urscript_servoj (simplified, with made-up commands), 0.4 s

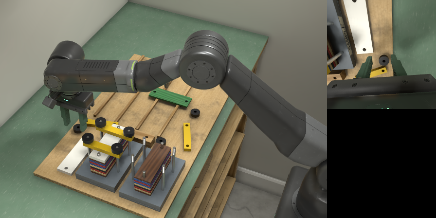R joints -13 62 36 0 81 -77, 764 96 61, 0 0 -100, 100 1 0, 43. Torso joints 412. Base. Camera 153 911 1008, 29 -69 -66, -91 -41 3
servoj([-0.2283, 1.0820, 0.6367, -0.0025, 1.4209, -1.3511])
rq_move(155)
set_torso([0.412])
set_base([0.000, 0.000, 0.0000])

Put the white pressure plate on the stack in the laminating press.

servoj([-0.3156, 1.0695, 0.6651, -0.0029, 1.4064, -1.2634])
rq_move(32)
set_base([0.000, 0.000, 0.0004])
